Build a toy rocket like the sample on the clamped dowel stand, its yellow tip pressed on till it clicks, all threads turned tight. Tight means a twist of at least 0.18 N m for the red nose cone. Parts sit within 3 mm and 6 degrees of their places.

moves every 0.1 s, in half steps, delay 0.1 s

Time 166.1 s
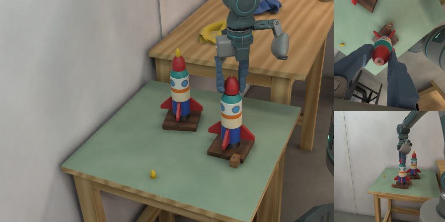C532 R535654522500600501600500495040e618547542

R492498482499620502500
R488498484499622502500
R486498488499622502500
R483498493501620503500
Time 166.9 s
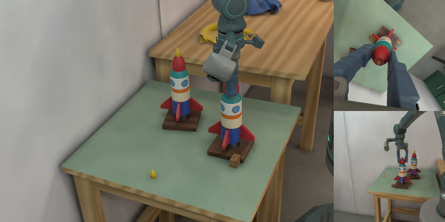C532 R529654517501600500476500403040e612549540

R487498516504622502500
R491498518502622501500
R494498520503622499500
R500498521503620499500
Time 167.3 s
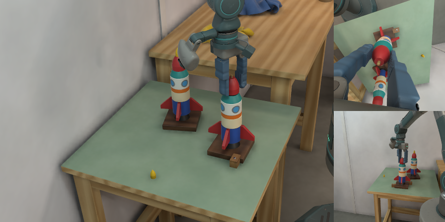C532 R526654520500600499410500457040e610550541

R505498521503620499500
R509498521503620499500
R513498518501618498500
R515498515501602498500
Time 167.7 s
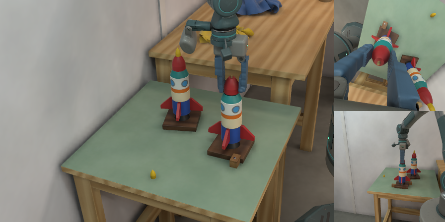C532 R526654524500600500409500541040e610549542

R513498509501580498500
R509498505501544498500
R505498503501516498500
hold
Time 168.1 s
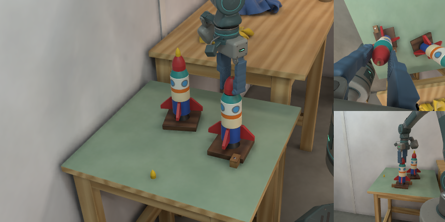C532 R527654526500600500446500584040e612549543

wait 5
R504498502
hold
hold
R504498502500500500511
hold
hold
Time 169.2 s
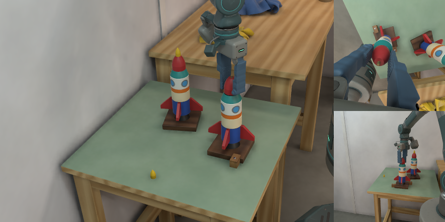C532 R527654526500600500447500585040e612549543

hold
hold
hold
R500496500500486500500
R494496499500460500500
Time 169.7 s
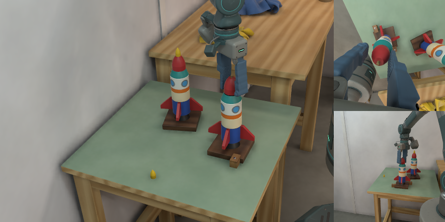C532 R528654526500600500447500585051e612549543

R489498494499428502500
R489498487497400501500
R492498480498386499500
R496496478500380500500
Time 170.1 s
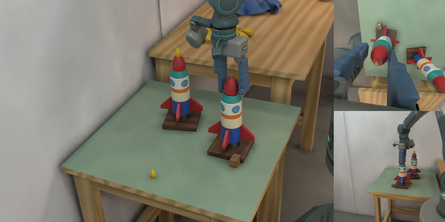C532 R525654525500600500414500551051e610550543

R501498478499378502500
R507496479499378502500
R511498479497380501500
R516498479498380499500
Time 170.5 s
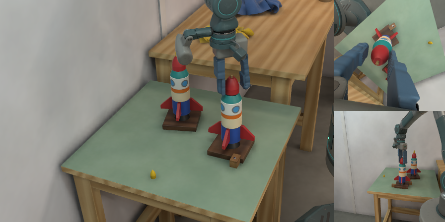C532 R525654520500600501406500467051e609550541

R519498485498380499500
R524496490498380499500
R525496495497380501500
R526496498499378502500
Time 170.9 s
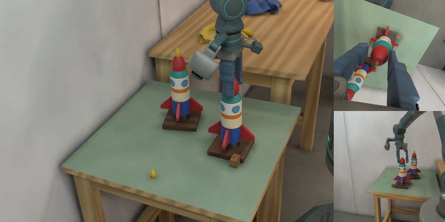C532 R528654517500600500465501406051e611549540

R526496502500378500500
R525498509501380498500
R522498514498380499500
R519498519498380499500
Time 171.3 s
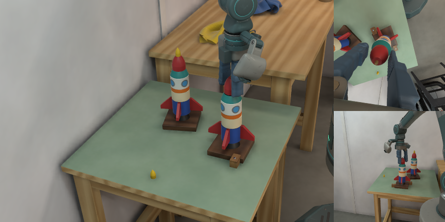C532 R533654517500600501550501413051e616547541

R516496522500380500500
R513498523500380500500
R507498524500378500500
R500498525501378498500
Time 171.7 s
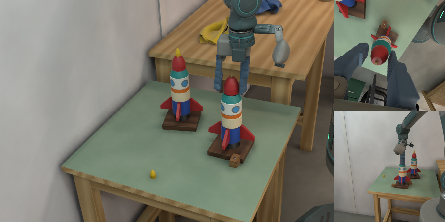C532 R536654521499600500599501483051e619546543

R494498524501380498500
R489498521500380500500
R487496516499390502500
R488496510500408500500
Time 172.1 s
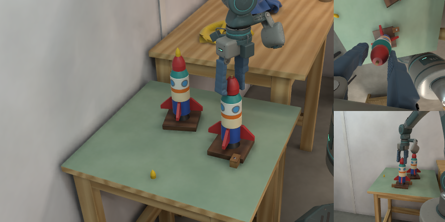C532 R535654526500600499576500565051e618546544

R491498504502438501481
R496498503502470501500
hold
hold
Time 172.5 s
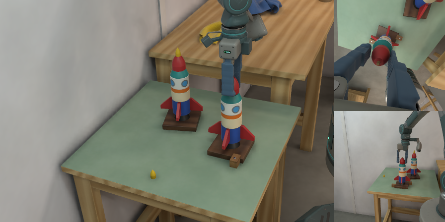C532 R532654527500600500537500593041e616547544

R505496498499516502500
R510496498499542502500
R513496493500572500500
R516496488500598500500
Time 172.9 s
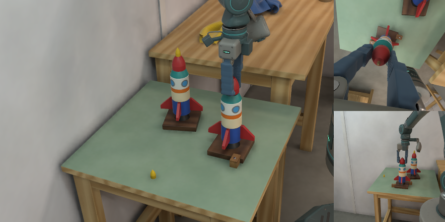C532 R533654526500600500549500587040e616547544

R515496485500614500500
R512496482500620500500
R508496481498622499500
R503496481497622501500
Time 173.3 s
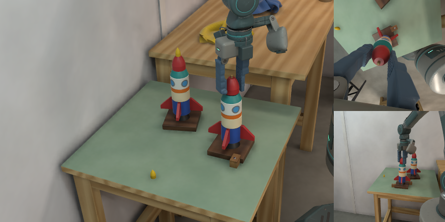C532 R535654523500600501596500528040e618546543

R499496481497620501500
R495496484497620501500
R490496485499620502500
R488496489499622502500
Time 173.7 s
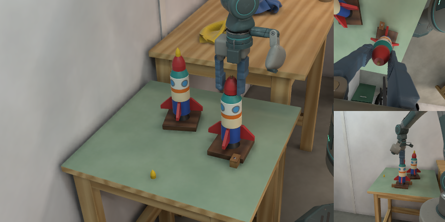C532 R534654519500600501583500444040e617547542

R484496492499622502500
R484496496499622502500
R484496500501622503500
R484496505502620501500
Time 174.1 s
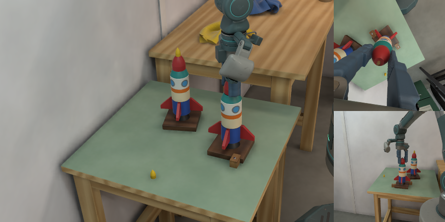C532 R531655517501600500509500400040e613548540

R485496510502620501500
R486496513502622501500
R491496518502622501500
R494496520502622501500
